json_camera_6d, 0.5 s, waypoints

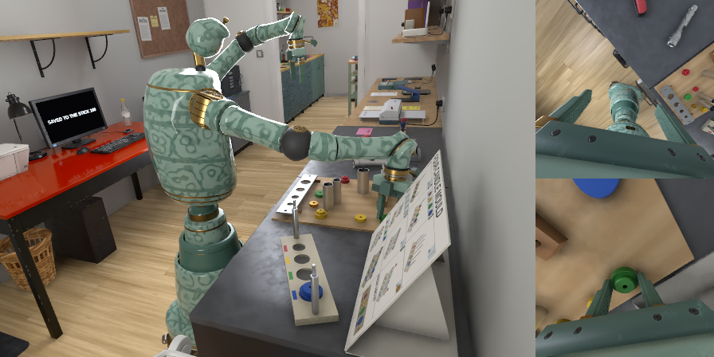R 355 115 1056, -6 96 27, 64 25 -73, 44. L 125 -417 1497, 8 92 38, 24 35 -90, 110. Base. Camera 569, -8 -92 -38
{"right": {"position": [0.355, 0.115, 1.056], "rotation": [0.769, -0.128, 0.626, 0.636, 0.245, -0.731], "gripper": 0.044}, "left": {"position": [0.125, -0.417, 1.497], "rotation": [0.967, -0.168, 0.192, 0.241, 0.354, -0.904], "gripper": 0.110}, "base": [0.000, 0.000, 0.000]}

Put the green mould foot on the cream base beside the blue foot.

{"right": {"position": [0.341, 0.080, 1.036], "rotation": [0.793, -0.118, 0.597, 0.605, 0.257, -0.753], "gripper": 0.034}, "left": {"position": [0.125, -0.417, 1.497], "rotation": [0.967, -0.169, 0.191, 0.241, 0.354, -0.904], "gripper": 0.110}, "base": [0.000, 0.000, 0.000]}
